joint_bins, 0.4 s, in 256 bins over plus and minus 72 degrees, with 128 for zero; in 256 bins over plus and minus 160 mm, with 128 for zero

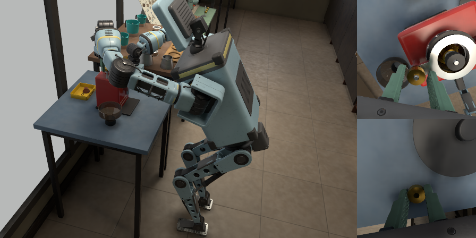R joints 124 46 -105 98 -91 75 -37, 535 -249 776, 0 1 -100, 100 0 0, 26. L joints 138 14 -85 73 102 -103 -156, 567 60 1018, 0 0 -100, -59 -81 0, 35. Torso joints 329. Base. Camera -56 1448 1837, 13 -79 -59, -97 -23 9

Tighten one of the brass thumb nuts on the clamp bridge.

128 128 128 128 128 128 128 0 132 128 122 128 132 132 216 94 128 128 128 128
